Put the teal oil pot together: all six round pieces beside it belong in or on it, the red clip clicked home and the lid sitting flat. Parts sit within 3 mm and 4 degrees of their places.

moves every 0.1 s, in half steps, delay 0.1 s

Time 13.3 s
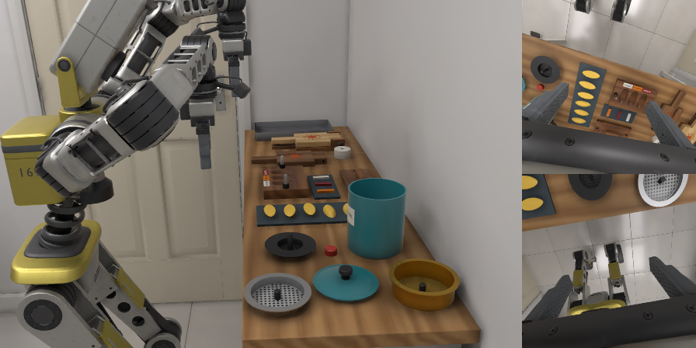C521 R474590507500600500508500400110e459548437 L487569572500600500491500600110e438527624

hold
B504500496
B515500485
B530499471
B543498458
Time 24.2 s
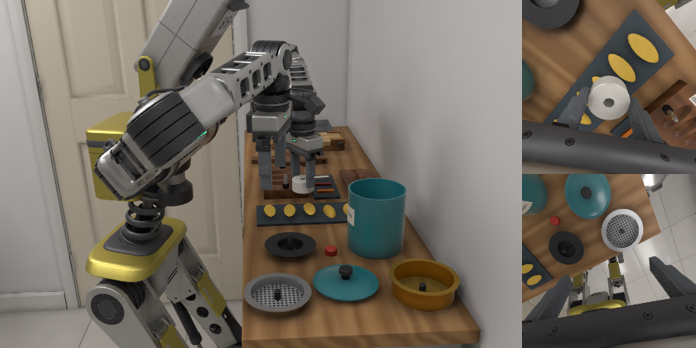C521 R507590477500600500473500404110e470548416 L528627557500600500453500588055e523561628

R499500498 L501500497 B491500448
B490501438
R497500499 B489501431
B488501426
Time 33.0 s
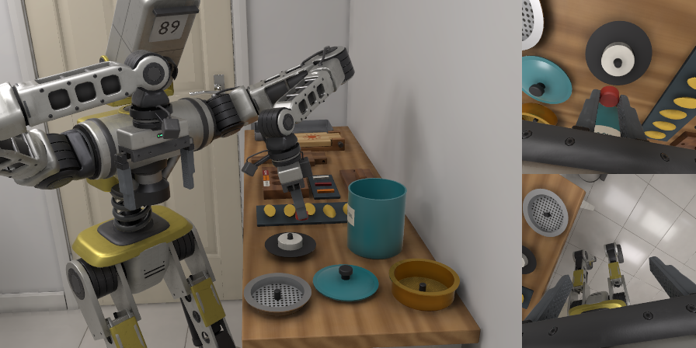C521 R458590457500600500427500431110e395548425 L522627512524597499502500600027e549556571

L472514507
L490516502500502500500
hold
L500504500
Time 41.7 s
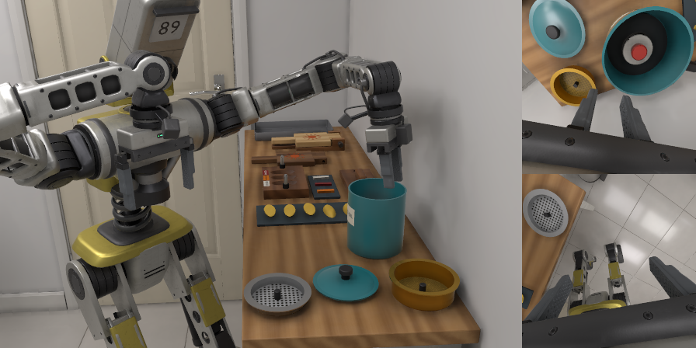C521 R458590457500600500427500431110e395548425 L571606496513599492558499581034e550560571

L526530404506496510500
L527532412506498510500
L522548425506498509500
L519570439505498507500
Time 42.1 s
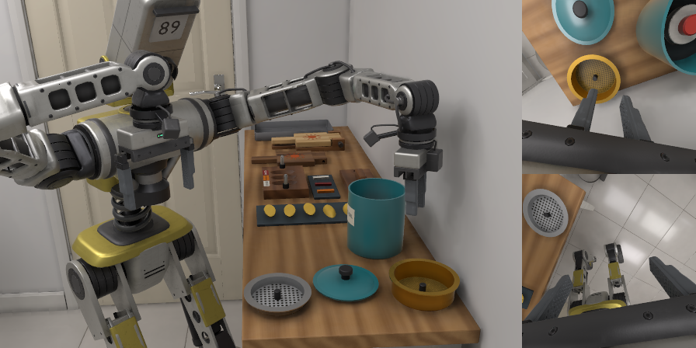C521 R458590457500600500427500431110e395548425 L577611476504600497557500582034e547563543

L514576460503500503500
L507570480
L505552496500500500500
L504534499
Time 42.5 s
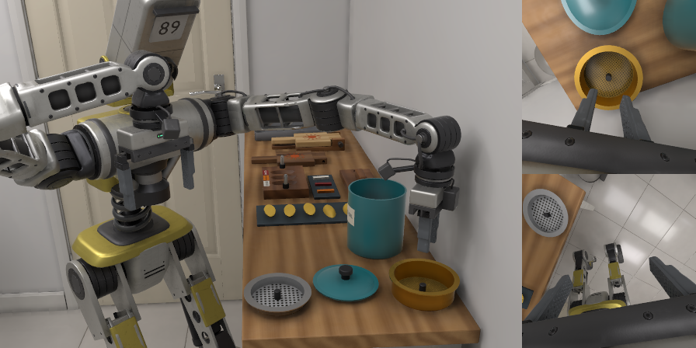C521 R458590457500600500427500431110e395548425 L579626466500600500556500583034e542572528

L502516499
L500506500
hold
hold
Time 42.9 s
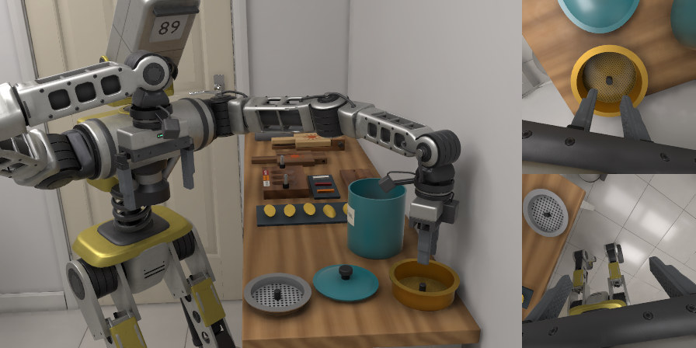C521 R458590457500600500427500431110e395548425 L580630466500600500556500583034e542575528

L498516501
L496536501
L496552501
L498558501
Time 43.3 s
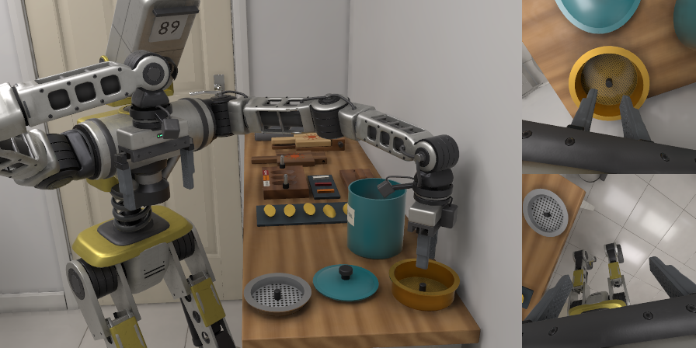C521 R458590457500600500427500431110e395548425 L579634466500600500556500583034e543576528

L498556501
L500548500
L500534500
L500522500
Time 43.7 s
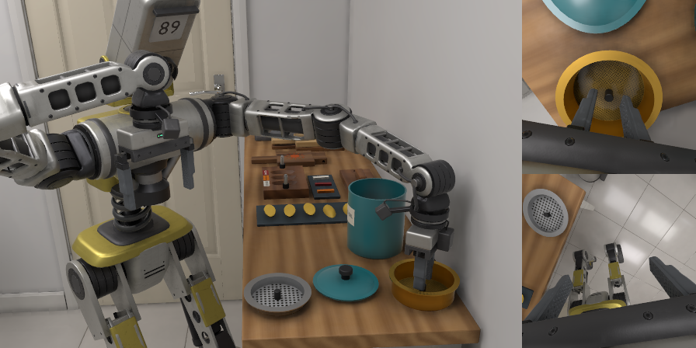C521 R458590457500600500427500431110e395548425 L579646466500600500556500583034e543582528

L500512500
hold
hold
L500500500500500500473
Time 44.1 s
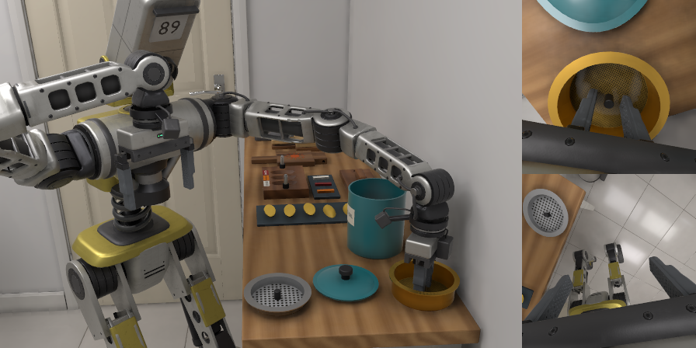C521 R458590457500600500427500431110e395548425 L579649466500600500556500583034e543584528

hold
hold
hold
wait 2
L500478500
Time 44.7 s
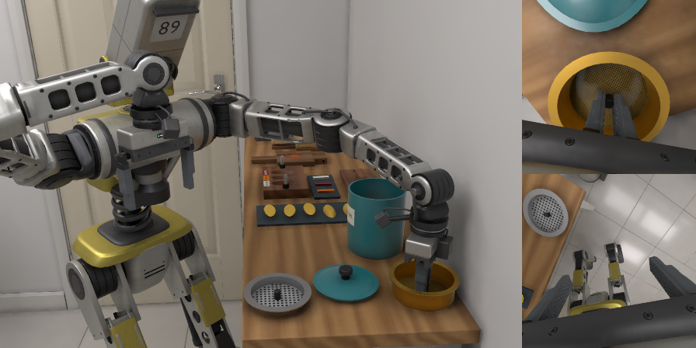C521 R458590457500600500427500431110e395548425 L579649466500600500556500583012e543584528

L500452500e501468502
L500420500
L500398500
L499388503
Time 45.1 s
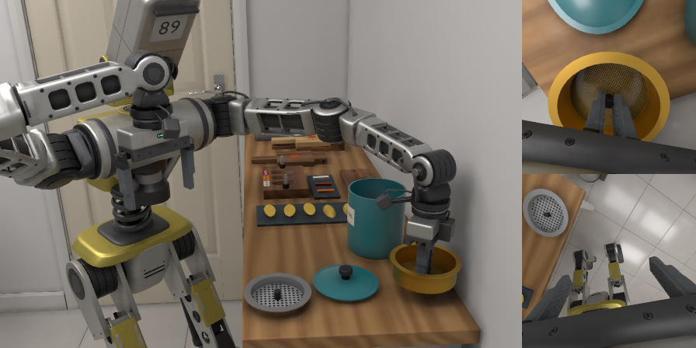C521 R458590457500600500427500431110e395548425 L579637466500600500556500583012e543578529

L495390509500502500500
L486398529
L475408551500502500500
L464426572500502500500
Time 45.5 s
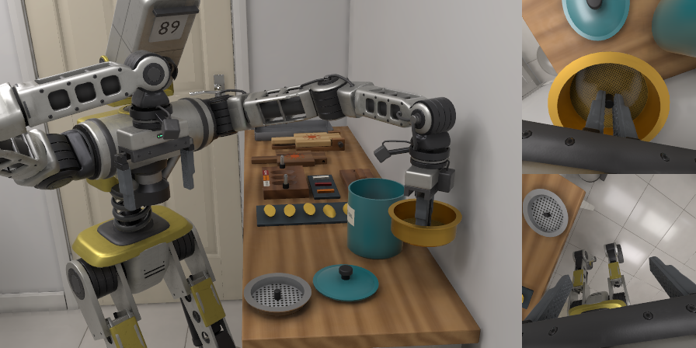C521 R458590457500600500427500431110e395548425 L577614470500600500557500582012e543566533

L457446586
L452458592501502502500e518472611
L453462594e510478606
L452470592501502502500e505490599
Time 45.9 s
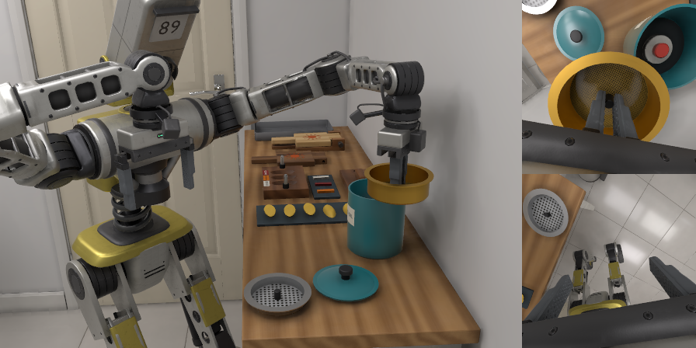C521 R458590457500600500427500431110e395548425 L568602489501600499558500581012e549558555

L457482586e500500588
L467508564
L479532540
L490536519
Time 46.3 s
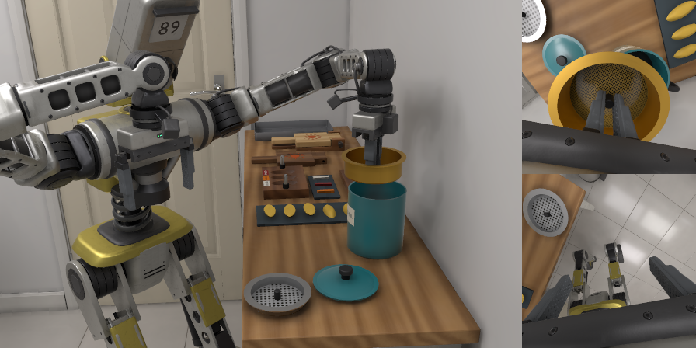C521 R458590458500600500427500431110e395549425 L560600505500600499559500581012e549557574

L496526506
L498512501
L500504500
hold
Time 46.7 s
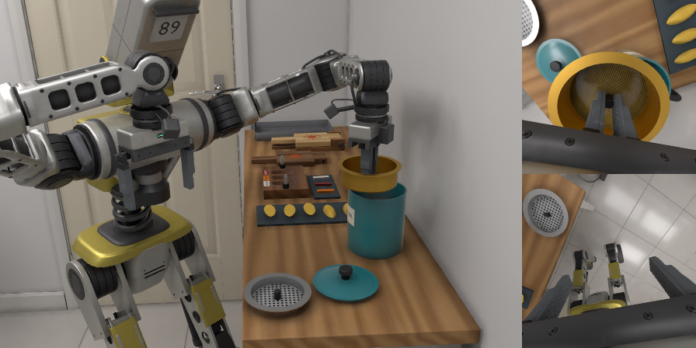C521 R458590457500600500427500431110e395548425 L559605506500600500559500581012e550560577

hold
L508500510
L517500521
L524500534
L527500537
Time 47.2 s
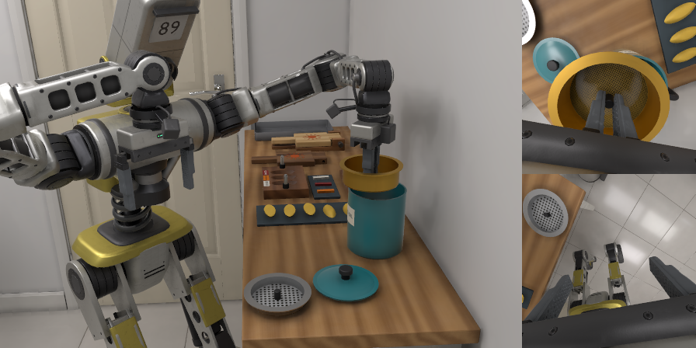C521 R458590457500600500427500431110e395548425 L561605508500600500559500581012e550561579

L523508532
L517516521
L508522510502502499500
L501524504
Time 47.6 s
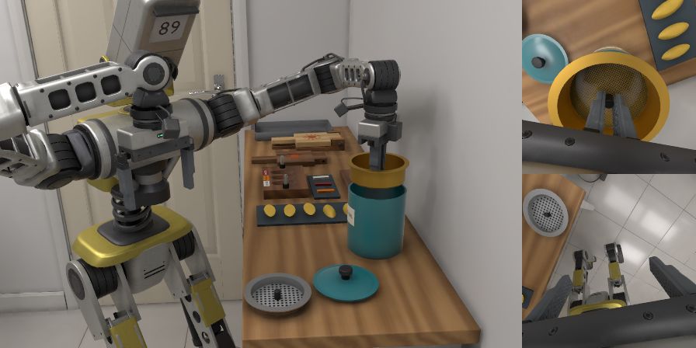C521 R458590457500600500427500431110e395548425 L566607515500600500559500581012e549564584

L498526501
L500524500
L500528500
L500534500e500506506
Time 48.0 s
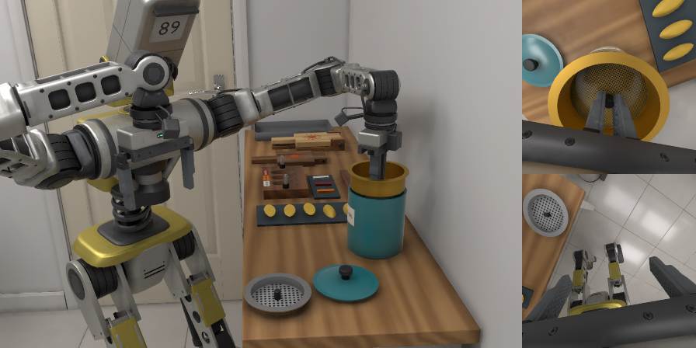C521 R458590457500600500427500431110e395548425 L566612515500600500559500580012e550566585

L500536500e501508504
L500534500e501508504
L500528500e501506502
L500518500500500500513
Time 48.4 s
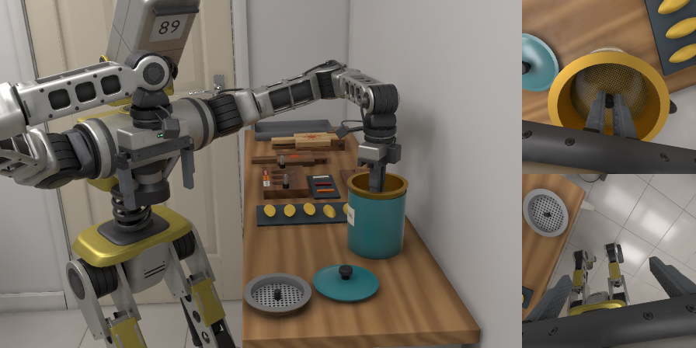C521 R458590457500600500427500431110e395548425 L566620515500600500559500580012e550567585

L499508498
hold
L500500500
hold
